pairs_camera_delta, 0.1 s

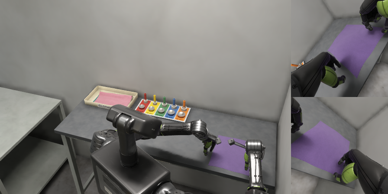R 510 340 1424, -1 87 49, 50 -42 76, 17, tips 15 25 124, 15 69 125, 7 43 74, -10 40 66, -21 39 59. L 335 289 1512, -3 86 50, -72 33 -61, 17, tips 15 -24 124, 15 -69 125, 7 -44 74, -10 -40 66, -21 -39 59. Base. Camera 1172, -5 -82 -57

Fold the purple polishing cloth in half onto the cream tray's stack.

R: position x=+25 y=+9 z=+3 rotation rx=-1.7 ry=-2.1 rz=-0.4 grip=+1 thumb thumb_x=+0 thumb_y=+0 thumb_z=+0 index index_x=+0 index_y=+0 index_z=+0 middle middle_x=+0 middle_y=+0 middle_z=-1 ring ring_x=+0 ring_y=+0 ring_z=+0 little little_x=+0 little_y=+0 little_z=+0 | L: position x=+14 y=+16 z=-5 rotation rx=-1.3 ry=-2.4 rz=+0.1 grip=+1 thumb thumb_x=+0 thumb_y=+0 thumb_z=+0 index index_x=+0 index_y=+0 index_z=+0 middle middle_x=+0 middle_y=+0 middle_z=+0 ring ring_x=+0 ring_y=+0 ring_z=+0 little little_x=+1 little_y=+0 little_z=-1 | base forward=+0 left=+0 turn_left=+0.0
